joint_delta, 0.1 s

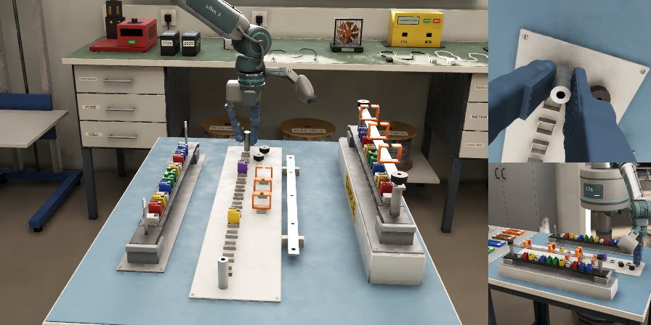R joints -42 95 30 0 55 122, 577 489 31, 0 -1 -100, 98 17 0, 15. Torso joints 478. Base. Camera 874 -800 504, -22 90 -38, 97 24 1

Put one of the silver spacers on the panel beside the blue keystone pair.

R500485520500493500485 B500500500
